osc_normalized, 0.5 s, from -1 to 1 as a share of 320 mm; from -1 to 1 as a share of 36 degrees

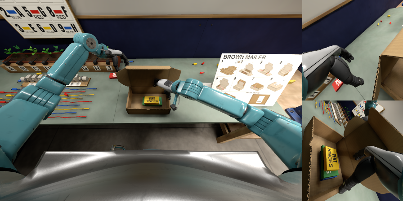R 458 -62 100, 30 4 -95, 67 70 24, 96, tips 14 -13 123, 21 106 124, 4 106 126. L 585 166 162, -13 -26 -96, -94 33 4, 72, tips 15 -3 124, 21 -90 125, 4 -90 125. Base. Head 0 57. Camera 94 0 566, 54 0 -84, 0 -100 0

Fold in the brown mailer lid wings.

[0.000, 0.002, -0.002, 0.000, 0.000, 0.000, -1.00, 0.005, 0.005, 0.003, 0.000, 0.000, 0.000, 0.000, 0.000, 0.000, -0.163, -0.032, 0.030, -0.216, -0.181, 0.012, -0.50, 0.000, 0.000, 0.000, 0.000, 0.000, 0.000, 0.000, 0.000, 0.000, 0.000, 0.000, 0.000, 0.000, 0.000]
